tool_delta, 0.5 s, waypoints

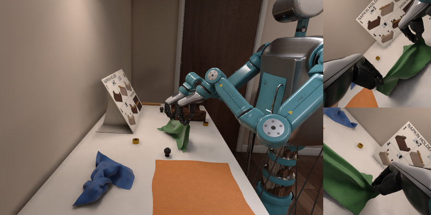R 70 368 1009, 1 100 0, -100 1 -7, 0, tips 13 40 125, 19 50 125, 4 49 125. L 115 315 815, 0 100 0, 100 0 -9, 0, tips 14 -37 125, 19 -51 126, 3 -48 125. Base. Camera 436, 1 30 95, 100 -4 0

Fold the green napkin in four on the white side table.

R499468445500500501500t504521493i501487494m501494497 L493513473500500500500t503481493i501514494m501504498 B500500500
